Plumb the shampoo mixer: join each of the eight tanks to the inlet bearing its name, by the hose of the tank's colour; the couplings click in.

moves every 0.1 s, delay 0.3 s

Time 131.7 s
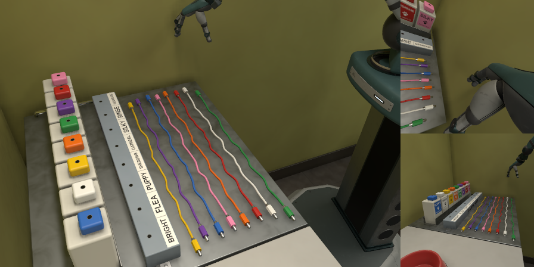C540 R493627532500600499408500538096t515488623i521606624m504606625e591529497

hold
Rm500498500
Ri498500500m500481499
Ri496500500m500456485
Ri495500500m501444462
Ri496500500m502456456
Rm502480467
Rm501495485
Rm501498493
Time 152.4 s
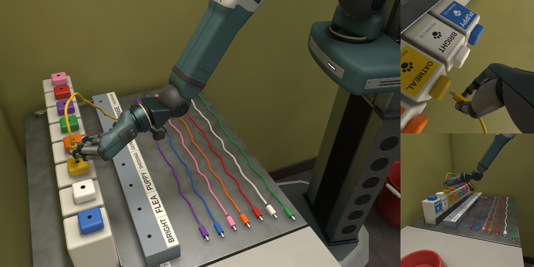C540 R433629390404525511488498401003t517534624i516558626m506545563e537547444

R500504500
R500503500
hold
Rt500514495i502485494
R500501500500500500500t501516494i503483493
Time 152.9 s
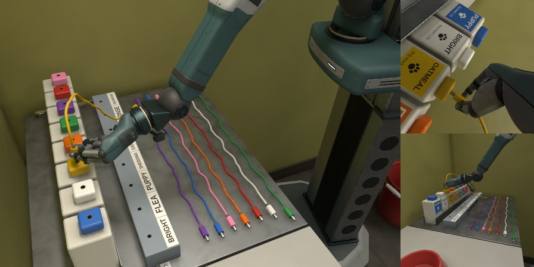C540 R433631390404525512488499401003t517534625i516558626m506545563e537549443

Rt501519493i504480492
Rt501521492i504478491
Rt501523490i504476489
Rt501524490i502474488
Ri503474488
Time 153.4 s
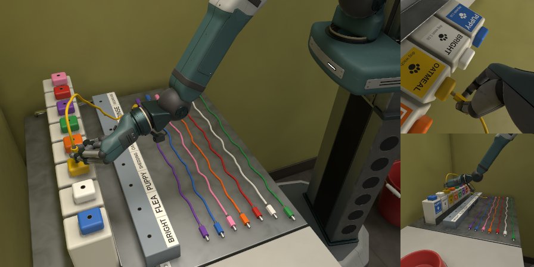C540 R433632390404525511488499401002t517534624i516558626m506545563e537549443

hold
hold
Rt502521492i505477490
R500500500502500500500t502524490i505474488
R500500499506499500500
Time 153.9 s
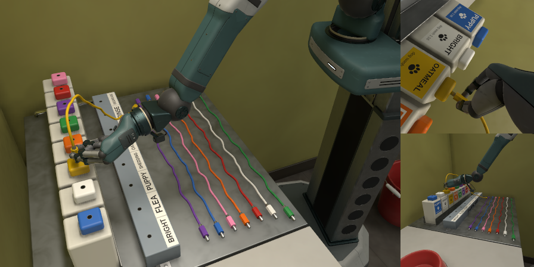C540 R433632390404525511488499401002t516535624i516558626m506545563e537549443

R500501499507498499500t502521491i505476489
R500503499t501514495i503483494
R500505500t500511496i502486495
R500507500t501514495i503484494
R500508501t501517494i503481492
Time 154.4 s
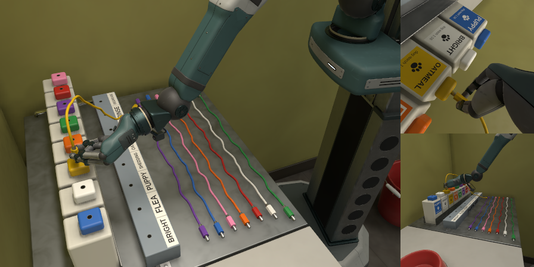C540 R433632390404524512489505401002t516535624i516559626m506545563e537548443

R500509501t502519493i504478491
R499509501t503521492i505476490
R500510501t504524490i505474488
R500510501
R500510502501500499500
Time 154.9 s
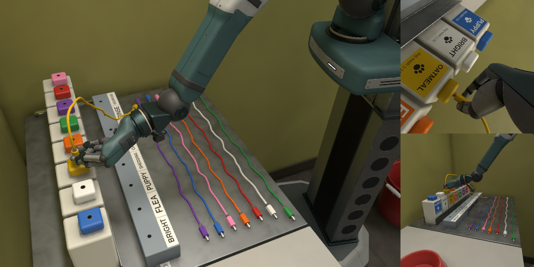C540 R433633390404524512490506401002t515535624i516559626m506545563e537550443

R500507502
R500501502
R499498502
R499498502
hold
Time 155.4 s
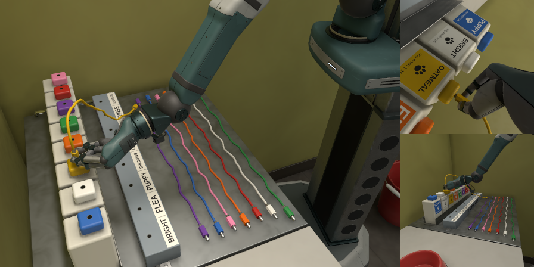C540 R433634389403523511490506401001t513536623i516559626m506545563e536551443

hold
Rt503520493i504477490
Rt502517494i503480492
Rt501506498i501492497
Rt500499500i500501500
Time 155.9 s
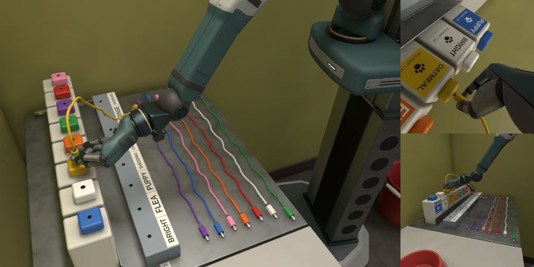C540 R433633390404525512490507401002t516535624i516559626m506545563e537549443

R500500500t500497500i500503500
Rt500496500i500505500
Rt500496500
Rt500498500i500504500m500500501
Rt499499500m500500502
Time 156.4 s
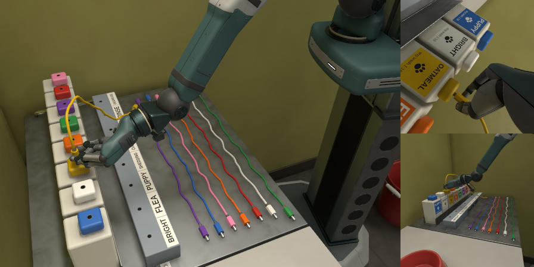C540 R433633390404525512490507401005t516533624i516561626m506545563e537549443

R500499500t499499500i499501500m500499507
R499494500497502494500m500499505
R498489501495503488500i500499500m500499507
R496485501493505485500m500500505
R497486500494505485500m500500505
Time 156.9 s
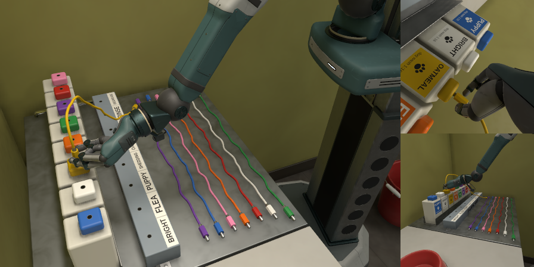C540 R433633390404525512490507401010t516530624i516566626m507545565e537549443

R498490500496504489500m500500502
Rm500500502
hold
hold
hold
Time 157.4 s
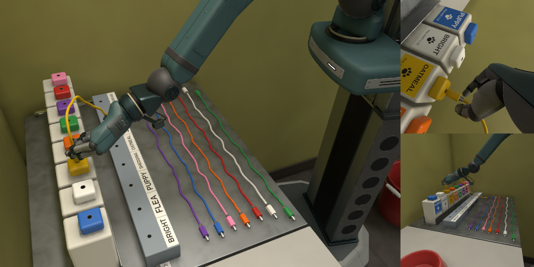C540 R432628390412546515484501401010t515529624i516565626m507543573e539542445

R499500500t500503501i500494500
R498500501499500500500
Rt500504500i501494499
Rt500505500i501493500
R500500500500500500500t500506500
Ri500495500
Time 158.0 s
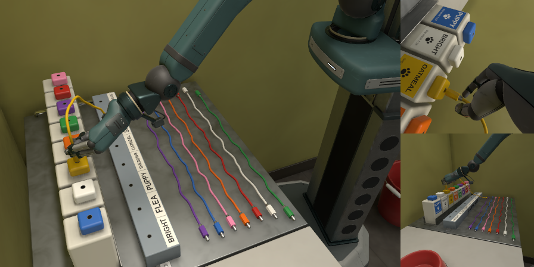C540 R432628390413547515483500401007t515531625i516561626m507543574e538542445

Rt500505500i501494499
Rt499506500i500498500
R501501500t500506499
R501502499t500508497i501491497
R500503499t502514495i503483494m500500497
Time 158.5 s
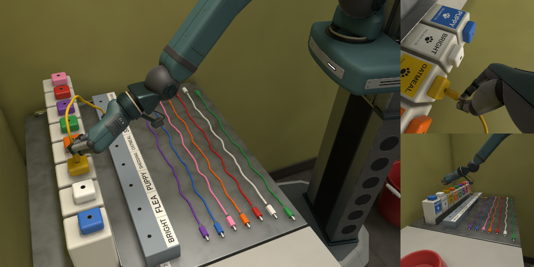C540 R432628390413547515483500402000t515537625i516555626m507544574e538543445

R500505499t502516494i503481493
Rt502519493i503480492m500500497
Rt503521492i504478491m500500497
Rt503523491i504476489m500500497
Rt502526489i502473487m500500497
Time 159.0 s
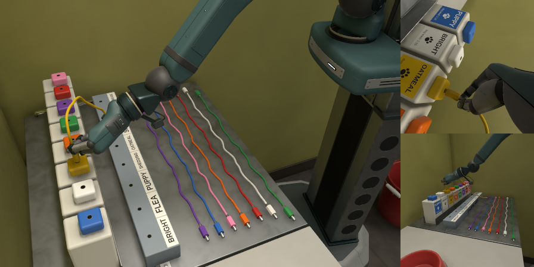C540 R432628390413547515483499401000t514539625i516554626m507544572e538543445

Rt503528488i504471486m500500497
Rt504528488m500500497
Rm500500497
R500506501m500500497
R500507501
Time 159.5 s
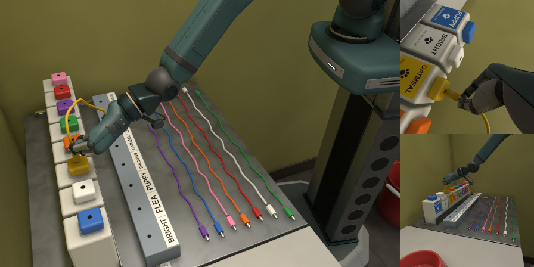C540 R432628390413547515483499401000t514539625i517553626m507544568e538543445

R500509500m500501498
R500511500
R500514501
R500517501
R500520501
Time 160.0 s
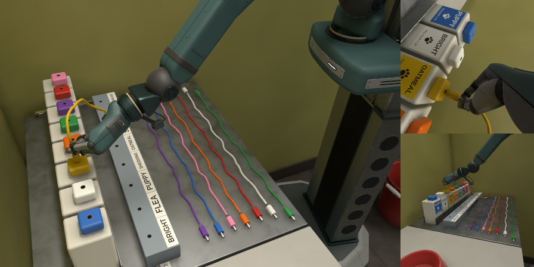C540 R432628390413546515483499401000t514539625i516553626m507544564e538544445

R500521501
R501522501
R501524501
R501525501
R501522501
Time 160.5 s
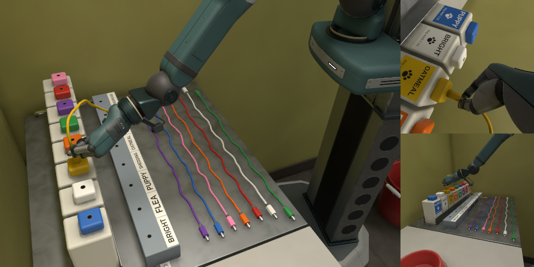C540 R432630390412545514483498401000t513539625i516553626m507545563e537546444

R501511501
R501500501
R500499501
R501499501
R501500501
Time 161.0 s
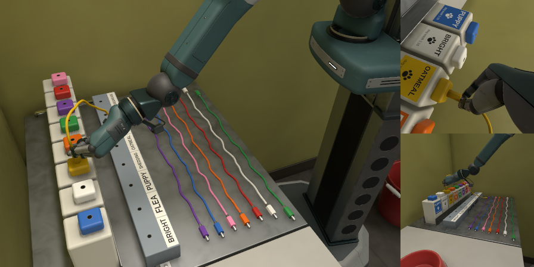C540 R432630390412545514483498401000t513539624i516553626m507545563e537546444

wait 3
Rt505527488
Rt504518492i503481491m500500502
Rt502501498i500499498m500499507
Rt502488500i498514500m500500508
Rt502486500i498514499
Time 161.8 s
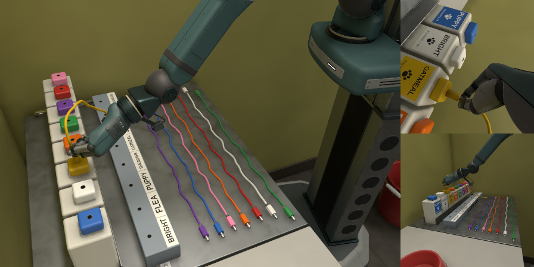C540 R432630390413547515483499401000t513539624i517553626m507545563e538544445

Rt502485501i498515499m500500502
Rt500493500i499507499m499500502
Rt500499500i500501500
R501499500m500500502
R507498499500499500500m500500502
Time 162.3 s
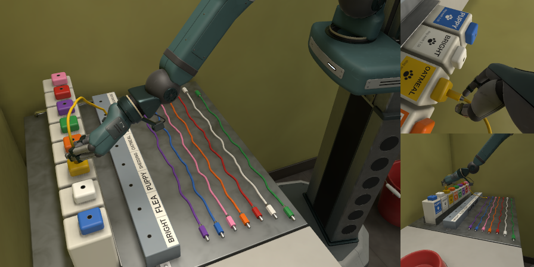C540 R432630390413547515483500401013t515527624i516566625m507544571e538544445

R515497500
R525499505500499500500
R532504511500499500500m500500501
R538511519
R541516526
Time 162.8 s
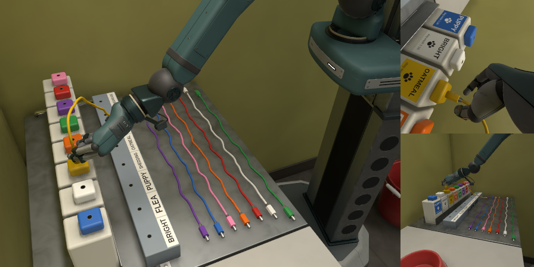C540 R435629390413547514484500401015t516526624i516568625m506544574e539542445

R542519530
R541520531500501500500
R540521532500502499500
R539520533499502498500
R537519536498504496500
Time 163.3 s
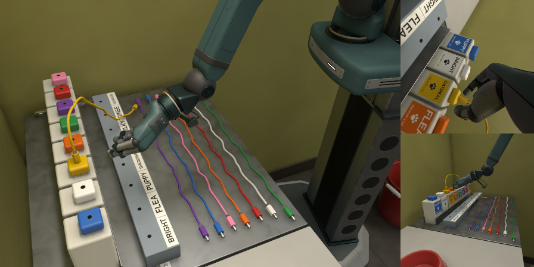C540 R454635399413547513485500401015t516526624i516568625m506544574e544533447

R534516538496506494500
R526510536493509491500
R518505533491511489500
R509500529490512488500
R503497525490512488500
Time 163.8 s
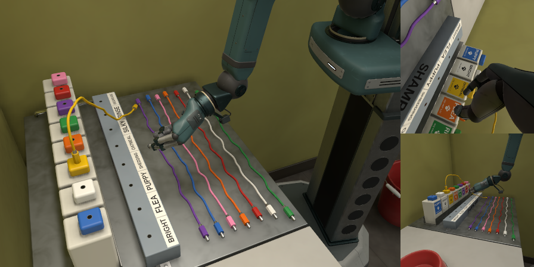C540 R474644417416552516479497402015t516526624i516568625m506544574e544530449

R500496522491512489500
R500495522491512489500
R500495521490513489500
R499495521490513490500
R499496521491513490500
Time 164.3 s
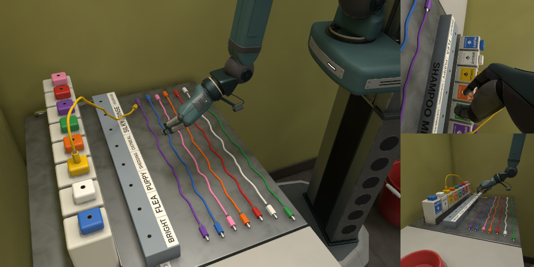C540 R480645431432570521459488410015t516526624i516568625m506544574e545524456

R500496521491513490500
R500496521490514490500
R500496521490514491500
R499496521491514491500
R500496521491514491500
